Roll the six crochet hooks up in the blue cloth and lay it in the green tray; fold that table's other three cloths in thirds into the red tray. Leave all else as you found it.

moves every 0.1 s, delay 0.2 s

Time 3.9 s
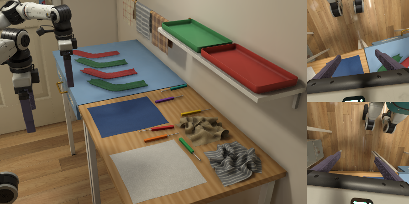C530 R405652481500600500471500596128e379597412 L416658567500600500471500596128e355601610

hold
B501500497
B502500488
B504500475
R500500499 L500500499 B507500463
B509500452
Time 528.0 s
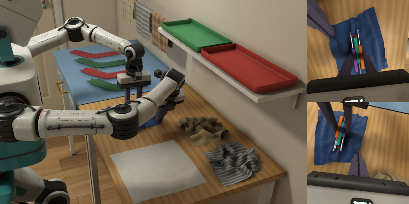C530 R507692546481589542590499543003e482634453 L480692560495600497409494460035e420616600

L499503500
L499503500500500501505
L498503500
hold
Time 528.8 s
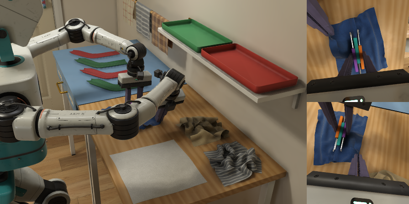C530 R507692546481589542590499543003e482634453 L480692560493600496409492459035e420617600

hold
L499503500
hold
hold
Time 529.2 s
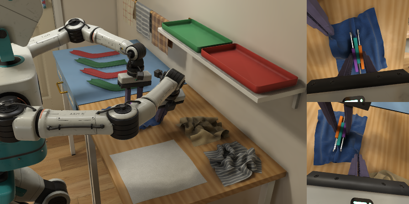C530 R507692546481589542590499543003e482634453 L480692559493600496409492459035e421617600

hold
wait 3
L498502500
L498501500500500500500
L497500500501500499500
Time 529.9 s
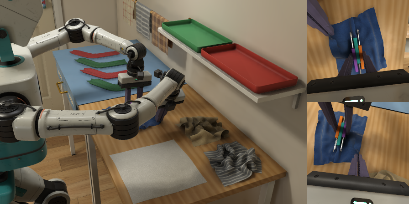C530 R507692546481589542590499543003e482634453 L480692559493600496409492459035e420617600

L497499500
L497499500501501499500
L498498500
R501500500 L498497501501500499500
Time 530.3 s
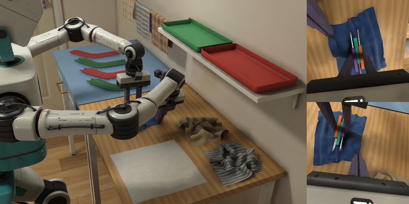C530 R507692546481589542590499543003e482634453 L479692559494600497409493459035e420616601

L498496501501500498500
L498496501
L498496501501500499500
L498496500501500498500
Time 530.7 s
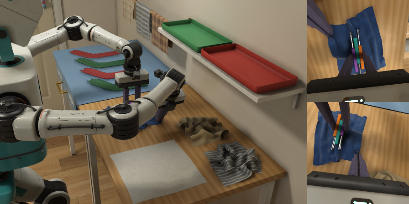C530 R507692546481589542590499543003e482634453 L478691560497600498409497459034e418614602

L498497500501500498500
hold
hold
hold
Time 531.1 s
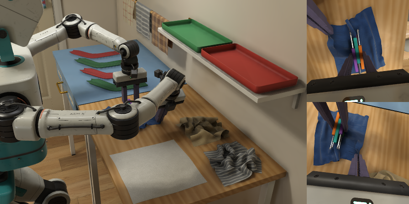C530 R507692546481589542590499543003e482634453 L478689560500600500409500459034e417613603

hold
hold
L499497500
L499494500
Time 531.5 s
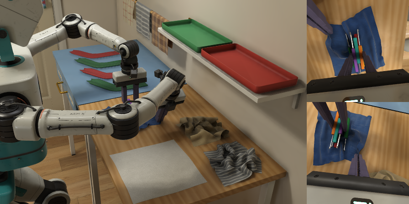C530 R507692546481589542590499543003e482634453 L478689560499600500409499459034e417613603

L498492500
L497491500
L497491500
L496491500
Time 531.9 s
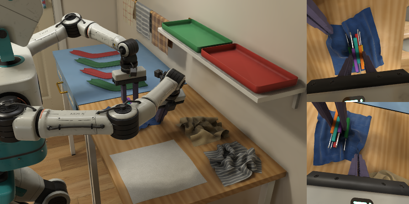C530 R507692546481589542590499543003e482634453 L477687560499600500409499459034e416611603

L492493501
L488495501
L485495502
L483495502500500500500
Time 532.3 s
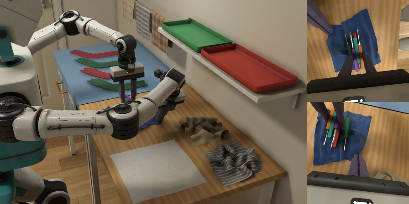C530 R507692546481589542590499543003e482634453 L474683560500600500409500459034e414609606

L481496502
L480496502e488492509
L480496502
L481496502500500500500
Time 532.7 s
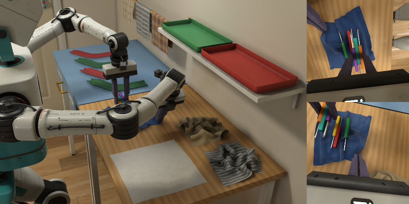C530 R507692546481589542590499543003e482634453 L466681561500600500409500459034e409607610

L482496502
L483497501500500500504
L486498501
L489498501
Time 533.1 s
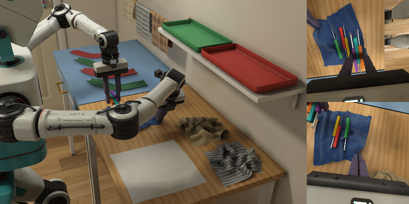C530 R507692546481589542590499543003e482634453 L458680561501600500409501459034e404605614

L494499501
hold
hold
hold
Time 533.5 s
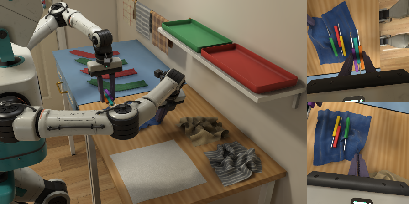C530 R507692546481589542590499543003e482634453 L454679562501600500409501459033e402604616

hold
L503502497500499500500
L506505495
L509508493500499501500
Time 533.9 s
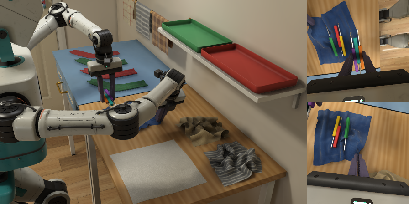C530 R507692546481589542590499543003e482634453 L455679561501600500409500458033e402605615

L511510492
L512511491500499500500
L512511491500498499490
L510510492
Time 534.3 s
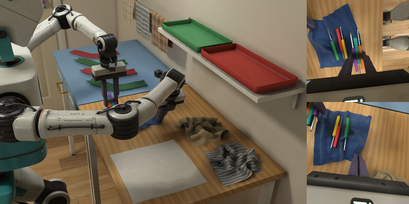C530 R507692546481589542590499543003e482634453 L459684558499600500410499457033e408607611

L508510493500499500500
L505509496500499500500
L502507498
L501507499
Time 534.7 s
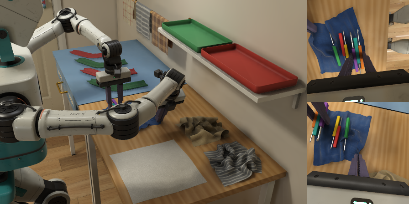C530 R507692546481589542590499543003e482634453 L463688555499600500411499455032e412609608

L501507499500500500504
L501507499
L501506499
L501505500
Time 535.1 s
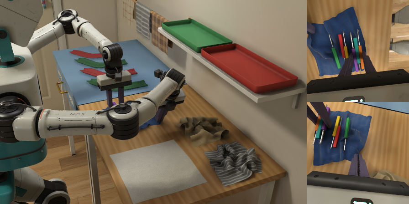C530 R507692546481589542590499543003e482634453 L463691555500600500411500455032e412610608

L501504500
L500502500500500500490
hold
hold
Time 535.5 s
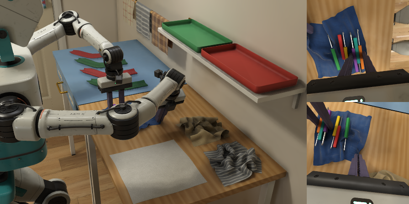C530 R507692546481589542590499543003e482634453 L463693554500600500411500455033e413611608

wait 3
L500500500500500500504
L500501500
L500503500
L500504499500500500490
L500503499
L500502500500500500504
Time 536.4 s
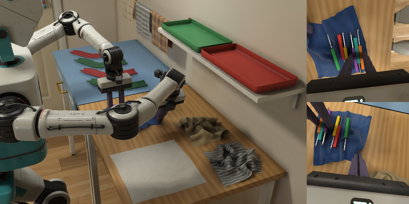C530 R507692546481589542590499543003e482634453 L463694554500600500411500455033e413612608

L500503500
L499503500
L497503499
L495503498
L494503498
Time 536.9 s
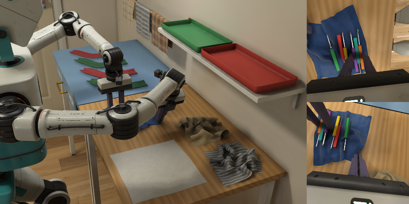C530 R507692546481589542590499543003e482634453 L463694554500600500411500455033e413612608

L495503499
L495504499
L495504499
L494504499
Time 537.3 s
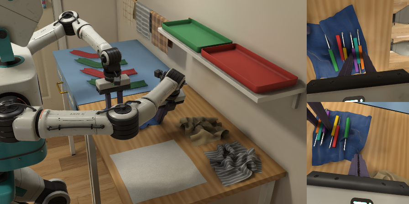C530 R507692546481589542590499543003e482634453 L462694553500600500411500455033e413612608

L494504498
L494505498
L495504499
L494504499
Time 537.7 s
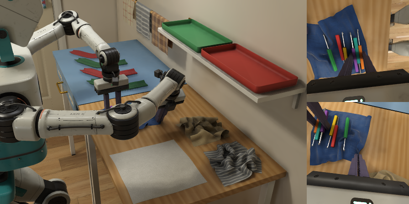C530 R507692546481589542590499543003e482634453 L460694553500600500411500455033e412611609

L494504499
L494504499
L495504499
L495504499
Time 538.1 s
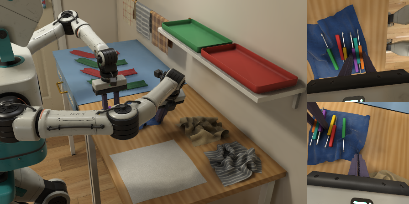C530 R507692546481589542590499543003e482634453 L458694552500600500411500455033e412611609

L495504499
hold
hold
hold
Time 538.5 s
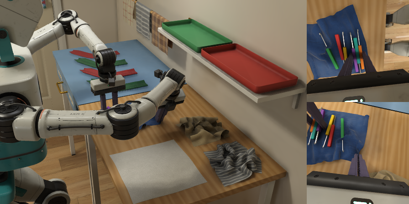C530 R507692546481589542590499543003e482634453 L457694552500600500411500455033e412611609

hold
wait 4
R500500500501500500505 L499500500
R500500500501500500512 L499495501
L499489501
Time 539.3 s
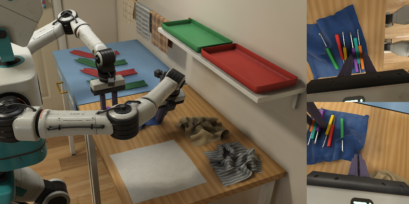C530 R507692546481588543590499543003e482634452 L457694552500600500411500455033e412611609

R500500500500501500512 L499486502499500500490
R500500500 L498487505498500499500
R500499500 L496488508496500498500
R500496499498499499500 L494488511495501497500
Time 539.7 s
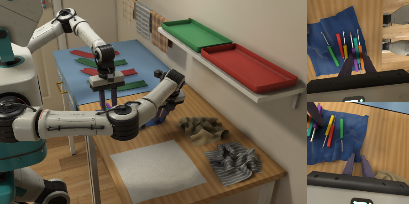C530 R507692546481588543590498543023e482634452 L456689553500600499411500455032e409609611

R500492498496499497500 L494488514495501498500
R500489498494499497500 L493489516495501498504
R500487498494498497500 L492490516495500498500
R500487498495498497500 L492490516495500498500
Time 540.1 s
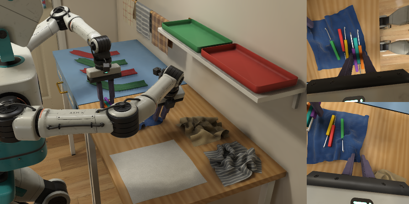C530 R507689545483591538590498544023e482631454 L453684559504599491410500456032e399609620

R500489498495499497500 L493491515495501498490
R496493500494498497500 L493493515495501498500
R493496502493497497500 L492494516495500498500
R490498504493496498500 L493494516495500498500
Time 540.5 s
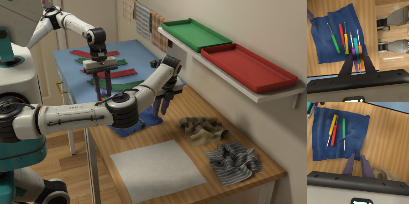C530 R506684545487594530588497547023e481626458 L450680565508598483410500457033e388612627

R488498506494496498497 L493495515495500498500e475505512
R487499506494497497500 L494496513495500498500
R486499506494497497496 L495496509495500497504
R487499506494496497500 L497498505
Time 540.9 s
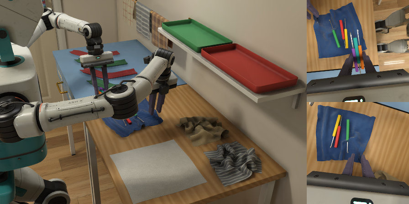C530 R501684547490597520586499551020e480623464 L447677572512596475410500457032e378615633

R487499506494497498500 L499500502499500500500
R487501504495498498500
R486502504496498497500
R485503505496498497500 L500500500500500500490
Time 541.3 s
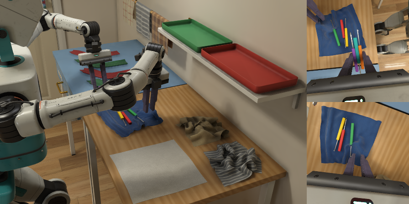C530 R496683549493599511583500555019e478620470 L446677573513595472410500457033e374616634

R486504505496498498500
R487504504496498498500
R487504503496498498500
R489503503497498498500
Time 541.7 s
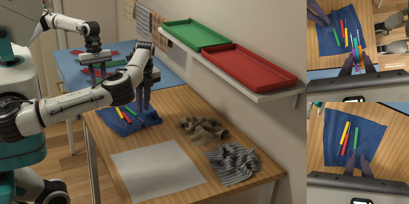C530 R489685551497600505582500558019e477619474 L446677573513595472410500457033e374616634

R492503502497499498500
R496502501498499498500
R498500501 L500500500500500500504
R500499500500500500500
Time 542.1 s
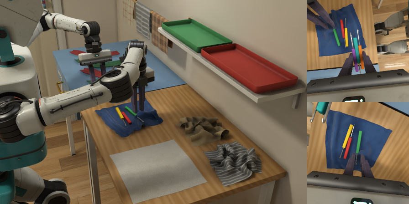C530 R486686552500600500580500560019e475618477 L446677573513595472410500457032e374616634

R500500500
L500500500500500500490
hold
hold
hold
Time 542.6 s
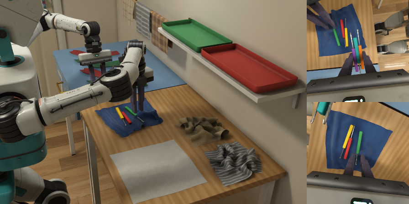C530 R486686552500600500580500560019e475618477 L446677573513595472410500457032e374616634

hold
L500500500500500500504
hold
R500500500500500500497
R500501500
R499504500 L500499500500500500490
R498506500500501500500
R497507500
R498507500
R499507500
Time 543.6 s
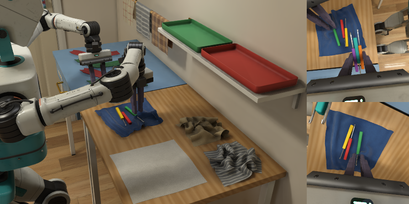C530 R485688552500600500581500559016e476619477 L446677573513595472410500457033e375616634

R500507500
R500506500
R500505500 L500500500500500500504
R500504500
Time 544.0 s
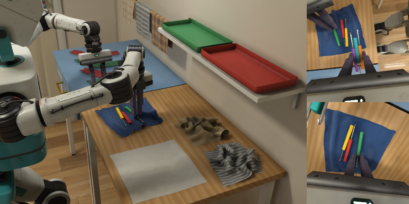C530 R485691552500600500581500559016e476621477 L446677573513595472410500457032e375616634

hold
R500501500500500500497
R500501500500500500509 L500500500500500500490
hold
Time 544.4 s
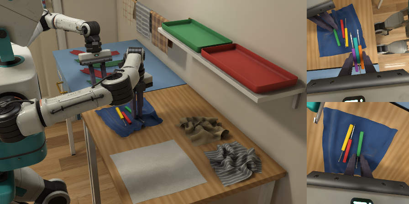C530 R485692552500600500581500559016e476621477 L446677573513595472410500457033e375616634

R500500500
hold
hold
hold
